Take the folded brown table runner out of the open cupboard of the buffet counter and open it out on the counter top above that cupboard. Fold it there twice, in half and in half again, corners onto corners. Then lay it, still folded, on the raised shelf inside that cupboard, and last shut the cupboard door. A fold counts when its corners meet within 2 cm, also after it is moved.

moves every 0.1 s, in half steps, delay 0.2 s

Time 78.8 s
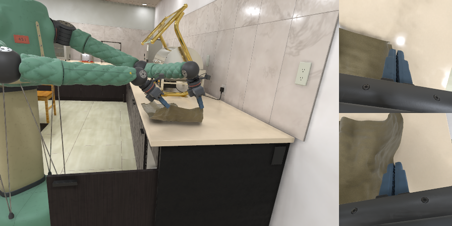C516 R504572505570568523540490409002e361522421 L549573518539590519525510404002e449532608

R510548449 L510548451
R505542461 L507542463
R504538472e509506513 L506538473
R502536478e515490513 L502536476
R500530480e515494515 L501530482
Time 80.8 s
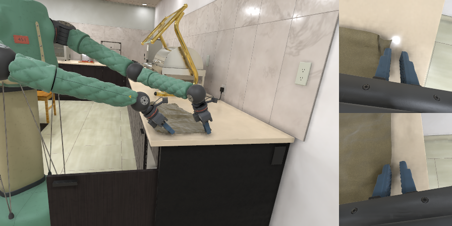C516 R510592480570567522538490408017e360516418 L556593493540589520525510404017e445532575

R500450478 L500448478
R499462486 L499462484
R498480494 L498480494
hold
R496496500
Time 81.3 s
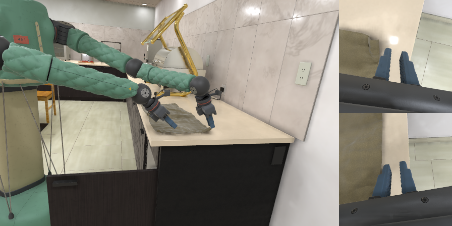C516 R512582475570568522538490408017e360510415 L557583488540589520525510404017e446526569

R496496500 L496494500
R494496500 L494492502
R489492509500498500500 L491490513
R483486517 L486486531
R474480532500494500500 L482480556498500500500
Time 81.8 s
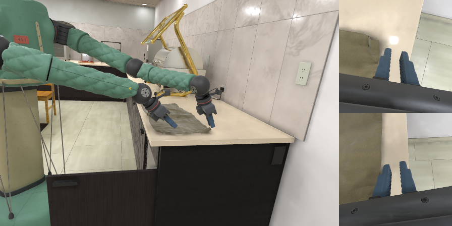C516 R511582475570568522539490408017e359509414 L557582489540589520525510404017e446527571

R465474545502492502500 L474474580e512514579
R456466556504490502500 L469466599496500500500
R450462560504490502500 L464462611
R450466560504488502500 L463464617498500500500
R452470558504488502500 L461468619498502502500
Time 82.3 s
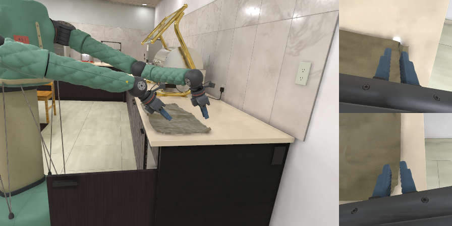C516 R503575487568568529545492411017e357506411 L550576511541590518525508404017e449532602

R458478551504490502500 L463476617496502502500
R462484547502492502500e507498508 L461482623
R467490543502492502500e511498511 L459490623
R471494538504492502500 L461494623498500502500
R471498534504494502500 L461498623
